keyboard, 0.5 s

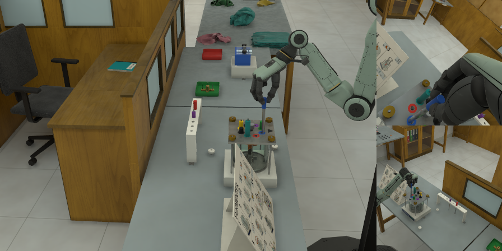R 281 784 1598, -5 100 -6, -97 -6 -25, 8, tips 20 42 148, 30 69 150, 8 69 150, -13 52 67. Base. Camera 1151, -1 49 87, 100 3 0

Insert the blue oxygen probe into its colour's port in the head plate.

> d4 f12 s3 x8
